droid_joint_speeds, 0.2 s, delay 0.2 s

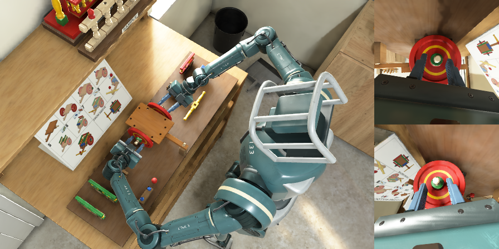R joints 75 41 -109 92 -72 9 102, 522 -58 102, 37 72 -58, -84 -1 -55, 42. L joints 49 43 -65 74 -61 54 84, 526 139 98, 11 -81 -57, 97 -3 23, 42. Torso joints 466. Base. Camera 140 535 1547, 16 -37 -92, -84 -54 7

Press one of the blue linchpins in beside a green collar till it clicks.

[0.04, 0.18, 0.07, 0.33, -0.19, 0.10, -0.46, 0.61, 0.07, 0.26, -0.05, 0.30, -0.28, 0.10, -0.35, 0.62, 0.000, 0.000, 0.000, 0.00]
